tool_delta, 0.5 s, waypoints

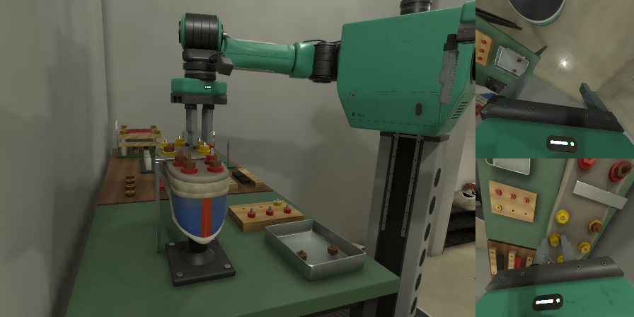R -77 95 616, -1 100 -1, -70 -1 -72, 25. L 347 -9 400, 1 100 0, 69 0 -72, 110. Camera 286, 1 21 98, 100 -4 0

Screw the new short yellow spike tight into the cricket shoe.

R499500499501500362500 L500500500500499500500
